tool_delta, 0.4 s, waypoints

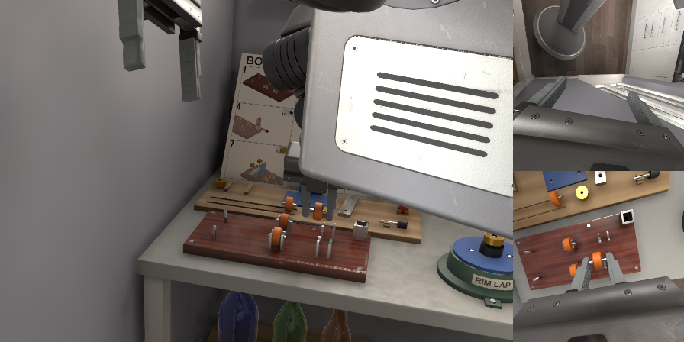R 125 406 909, 7 94 33, 97 0 -23, 29. L -92 136 641, 12 84 -52, -39 -45 -81, 110. Camera 1358, 2 35 94, 100 -5 0

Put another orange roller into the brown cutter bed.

R475517514499500500488 L500500499
